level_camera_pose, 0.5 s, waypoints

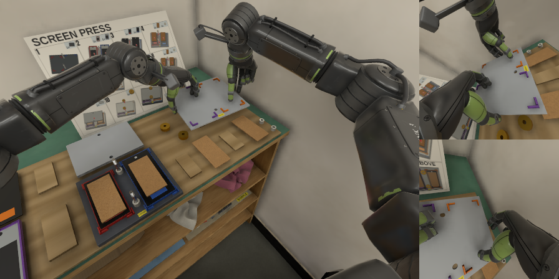R 76 362 554, -6 98 -20, 32 21 92, 62, tips 15 9 125, 24 86 125, 6 84 125, -10 41 66, -21 39 60. L -75 365 514, 10 98 16, -60 19 -78, 72, tips 14 -2 124, 24 -89 125, 7 -89 125, -10 -41 66, -22 -39 60. Base. Head -19 46. Camera 468, 0 72 69, 100 0 0
R519591389494598480532521592062t500500500i500500500m500500500r500500500l500500500 L481591378510598516440519422072t500500500i500500500m500500500r500500500l500500500 B500500500 E500500

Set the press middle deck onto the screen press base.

R517590387493597478529523593047i501478498 L483590378512598516441520422057t509472499
